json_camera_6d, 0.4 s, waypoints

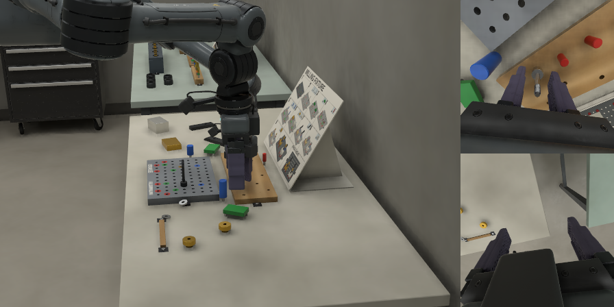R 9 36 1275, 2 93 35, 4 35 -93, 94. L 32 73 1913, 2 93 36, 62 -29 73, 38. Base. Camera 793, -2 -93 -35
{"right": {"position": [0.009, 0.036, 1.275], "rotation": [0.999, -0.034, 0.034, 0.044, 0.353, -0.935], "gripper": 0.094}, "left": {"position": [0.032, 0.073, 1.913], "rotation": [-0.785, -0.209, 0.583, 0.619, -0.290, 0.730], "gripper": 0.038}, "base": [0.000, 0.000, 0.000]}

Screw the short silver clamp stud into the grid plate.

{"right": {"position": [0.009, 0.036, 1.275], "rotation": [0.999, -0.034, 0.034, 0.044, 0.354, -0.934], "gripper": 0.094}, "left": {"position": [0.032, 0.087, 1.918], "rotation": [-0.785, -0.207, 0.584, 0.620, -0.291, 0.729], "gripper": 0.038}, "base": [0.000, 0.000, 0.000]}
